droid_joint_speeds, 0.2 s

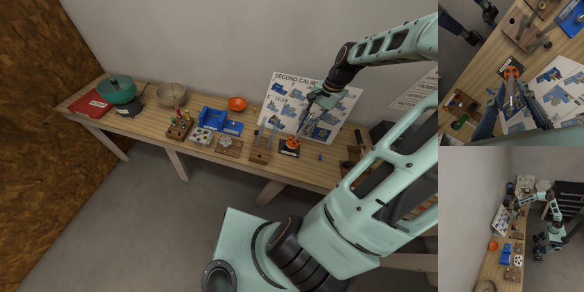R joints 27 30 26 93 -15 60 38, 540 -69 199, 0 0 -100, 56 83 0, 31. Torso joints 353. Base. Camera -12 158 678, 54 18 -82, 32 -95 0

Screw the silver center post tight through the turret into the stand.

[0.40, 0.13, 0.58, 0.05, -0.40, 0.00, -1.76, 0.78, 0.001, 0.000, 0.000, 0.00]
